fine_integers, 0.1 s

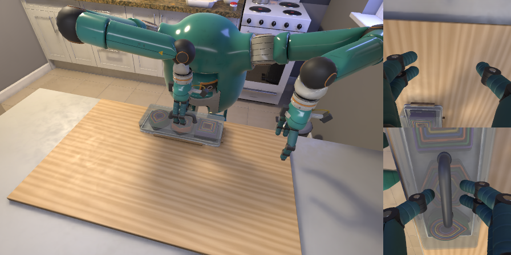R 342 -11 932, 1 1 -100, 100 -1 1, 34, tips 0 -26 145, 12 25 146, -12 25 146. L 411 321 960, -1 0 -100, 100 -2 -1, 81, tips 0 50 146, 12 -49 147, -12 -48 147. Base. Camera 906 136 1424, -72 -14 -68, -23 97 4
34186,-1092,93183,-22299,-22124,-179,3396,0,-2596,14453,1151,2513,14604,-1151,2506,14584,41106,32099,96004,-22352,-22007,94,8149,0,5008,14578,1152,-4854,14662,-1151,-4849,14678,0,0,0

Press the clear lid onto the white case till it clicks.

34183,-1094,91902,-22269,-22093,-52,2796,0,-2151,14409,1152,2107,14557,-1152,2100,14537,41213,32130,95955,-22350,-22001,108,8195,0,4994,14575,1152,-4842,14660,-1151,-4818,14672,12,13,2
